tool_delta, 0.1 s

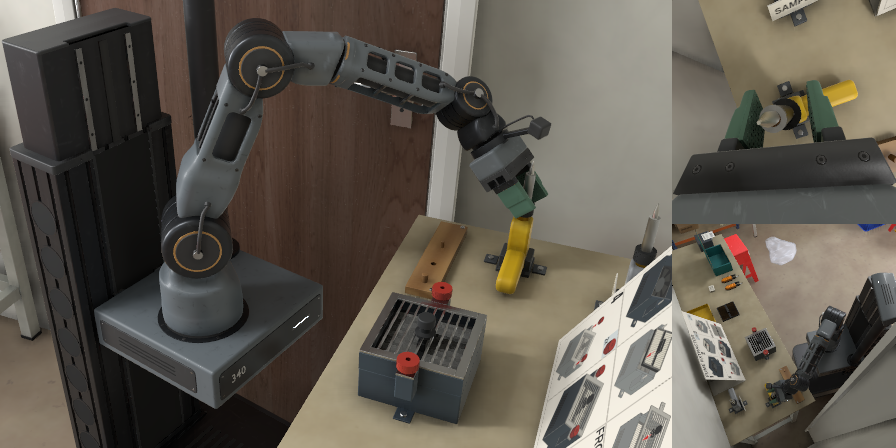R 321 612 1092, 58 72 -39, -56 -1 -83, 44. Base. Camera 740, 1 52 86, 100 -2 0

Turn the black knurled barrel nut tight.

R500500500527499474500 B500500500
